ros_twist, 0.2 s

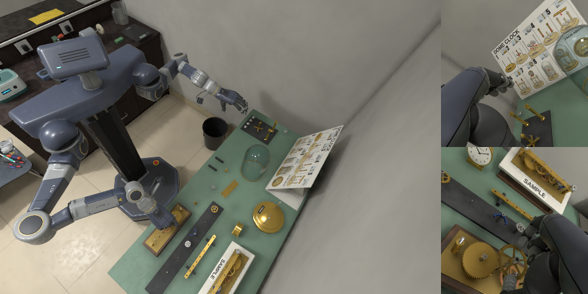R 507 -159 92, 5 3 -100, 100 -1 5, 24, tips 17 20 106, 17 73 108, 6 45 63, -10 43 56, -22 42 51. L 439 418 257, 35 20 -91, -89 -21 -39, 96, tips 15 12 123, 21 -106 124, 4 -106 125, -13 -107 122, -28 -104 102. Base. Camera 780 -259 1108, -27 46 -85, 80 59 7

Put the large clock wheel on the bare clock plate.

right_twist: {linear: {x: -0.001, y: 0.000, z: -0.015}, angular: {x: 0.00, y: 0.00, z: 0.00}}
right_gripper: {position: 0.009}
right_thumb: {thumb_x: 0.000, thumb_y: 0.000, thumb_z: 0.000}
right_index: {index_x: 0.000, index_y: 0.000, index_z: 0.000}
right_middle: {middle_x: 0.000, middle_y: 0.000, middle_z: 0.000}
right_ring: {ring_x: 0.000, ring_y: 0.000, ring_z: 0.000}
right_little: {little_x: 0.000, little_y: 0.000, little_z: 0.000}
left_twist: {linear: {x: 0.000, y: 0.000, z: 0.000}, angular: {x: 0.00, y: 0.00, z: 0.00}}
left_gripper: {position: 0.096}
left_thumb: {thumb_x: 0.000, thumb_y: 0.000, thumb_z: 0.000}
left_index: {index_x: 0.000, index_y: 0.000, index_z: 0.000}
left_middle: {middle_x: 0.000, middle_y: 0.000, middle_z: 0.000}
left_ring: {ring_x: 0.000, ring_y: 0.000, ring_z: 0.000}
left_little: {little_x: 0.000, little_y: 0.000, little_z: 0.000}
cmd_vel: {linear: {x: 0.000, y: 0.000}, angular: {z: 0.00}}
